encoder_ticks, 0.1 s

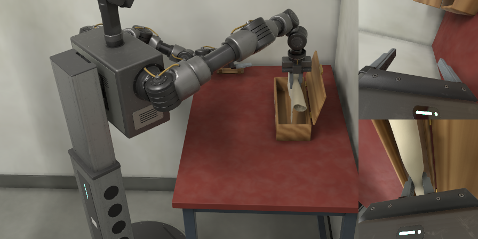R joints 105 7 -133 46 -69 39 -98, 689 -242 140, 1 0 -100, 74 -67 1, 21. L joints 65 32 -97 82 28 -14 -19, 747 104 140, 84 -55 0, 0 0 -100, 110. Torso joints 742. Base. Camera -617 -1453 1190, 43 71 -56, 82 -57 -9
3242,2130,533,2567,1265,2488,935,21,2787,2406,948,2979,2365,1890,1835,110,742,0,0,2048

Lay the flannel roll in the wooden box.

3243,2131,534,2568,1264,2487,935,11,2787,2407,948,2980,2365,1890,1835,110,742,0,0,2048
